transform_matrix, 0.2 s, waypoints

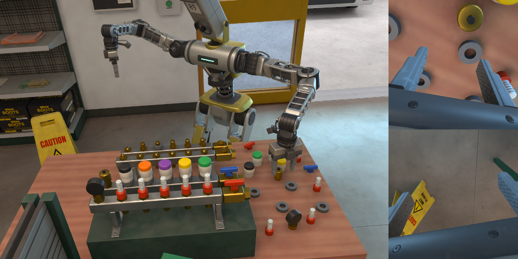R 320 -440 1099, 0 0 -100, 65 76 0, 110. L 425 544 939, 0 0 -100, -78 62 0, 65. Base. Camera 1384 872 1759, -67 -51 -54, -58 81 -5
right matrix: -0.764 0.646 0.001 0.320 0.646 0.764 0.003 -0.440 0.001 0.003 -1.000 1.099; gripper: 0.110
left matrix: -0.623 -0.782 -0.002 0.425 -0.782 0.623 -0.001 0.544 0.002 0.001 -1.000 0.939; gripper: 0.065
base: 0.000 0.000 0.000

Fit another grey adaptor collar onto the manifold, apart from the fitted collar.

left matrix: -0.596 -0.803 -0.002 0.411 -0.803 0.596 -0.001 0.574 0.002 0.001 -1.000 0.911
